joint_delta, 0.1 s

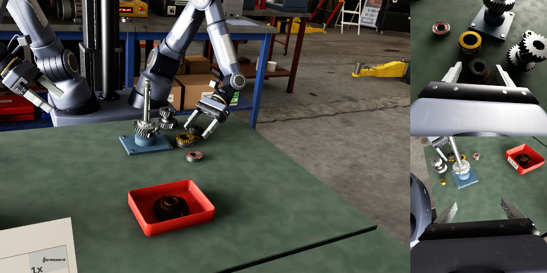R joints 28 10 4 101 33 69 70, 439 -258 967, 27 72 -64, 94 -35 0, 105. L joints -7 30 -38 116 63 59 35, 428 191 819, 26 -72 -64, -94 -33 0, 78. Torso joints 402. Base. Camera 1486 -346 1362, -79 43 -43, 43 90 10

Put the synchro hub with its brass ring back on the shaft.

L497504495501505502494500 B500500500
